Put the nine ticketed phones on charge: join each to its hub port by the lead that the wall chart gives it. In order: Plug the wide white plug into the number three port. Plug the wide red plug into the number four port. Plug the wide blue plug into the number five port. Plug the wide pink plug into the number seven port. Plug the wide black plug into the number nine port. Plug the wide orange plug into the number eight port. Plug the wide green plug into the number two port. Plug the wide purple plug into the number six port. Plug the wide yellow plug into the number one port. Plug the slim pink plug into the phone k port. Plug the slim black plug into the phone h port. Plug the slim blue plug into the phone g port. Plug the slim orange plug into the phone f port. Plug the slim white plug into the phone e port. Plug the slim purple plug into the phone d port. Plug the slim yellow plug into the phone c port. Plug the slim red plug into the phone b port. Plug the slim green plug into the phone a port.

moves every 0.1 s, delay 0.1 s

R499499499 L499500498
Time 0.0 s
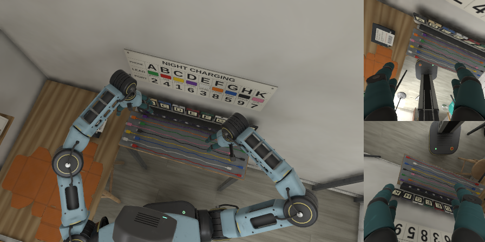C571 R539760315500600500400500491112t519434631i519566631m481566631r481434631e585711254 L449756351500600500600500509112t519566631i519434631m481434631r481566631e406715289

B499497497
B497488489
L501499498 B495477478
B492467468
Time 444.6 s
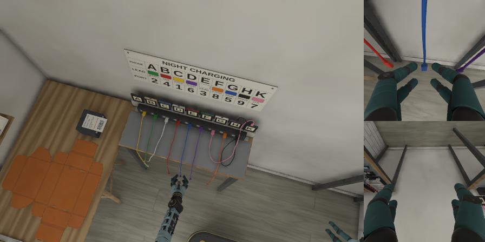C571 R661793233516582555404500528112t519434631i519566631m481566631r481434631e679802157 L494934304510562577599501486026t518521631i519479631m481479631r481521631e470855201

hold
Lt500494500i500505500m500505500r500495500
hold
Lt500494500i500505500m500505500r500495500
Lt500494500i500505500m500505500r500495500
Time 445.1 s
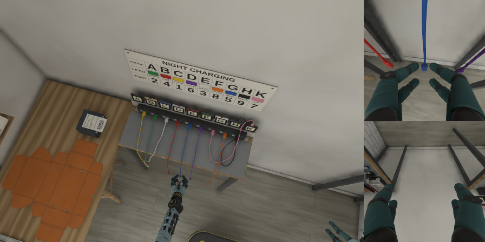C571 R661793233516582555404500528112t519434631i519566631m481566631r481434631e679802157 L494934304510562577599501486018t518516631i519483631m481482631r481517631e470855201

Lt500494500i500505500m500505500r500495500
Lt500494500i500505500m500505500r500495500
Li500502500m500505500r500495500
Lt500500499i500500499m500505500r500495500
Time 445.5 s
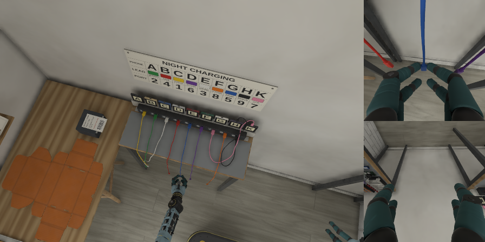C571 R661793233516582555404500528112t519434631i519566631m481566631r481434631e679802157 L494934304510562577599501486009t518511632i519486632m481488631r481512631e470855201

Li500500499m500505500r500495500
Lm500505500r500495500
Lt500499500m500503500r500497500
Lt500490496i500515494m500513493r500487493
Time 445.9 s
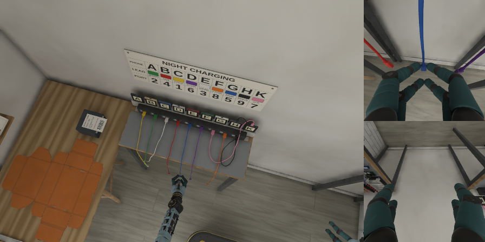C571 R661793233516582555404500528112t519434631i519566631m481566631r481434631e679802157 L494934304510562577599501486011t518512631i519485631m481492631r481508631e470855201

Lt500481491i500528486m500525484r500475484
Lt500476486i500536477m500533475r500467475
Li500534478m500531477
Li500534478m500531477
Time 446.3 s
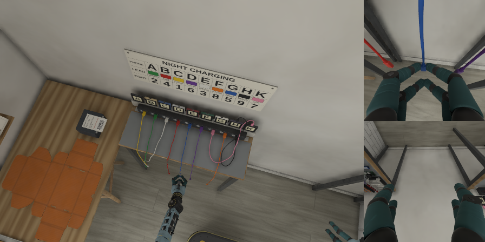C571 R661793233516582555404500528112t519434631i519566631m481566631r481434631e679802157 L494934304510562577599501486006t518509630i519487630m481495630r481505630e470855201

Lr500469477
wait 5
L500499496499501501500
L500498492498503501500
L500496485495507501500
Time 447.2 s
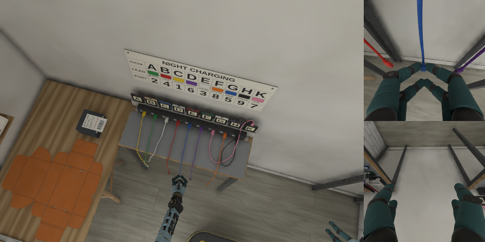C571 R661793233516582555404500528112t519434631i519566631m481566631r481434631e679802157 L494934303510563577599501486005t518509630i519487630m481495630r481505630e470855201

L501494479492510501500
L502492471489513502500e451466515
L505491465486516503500
L510488462484517505500
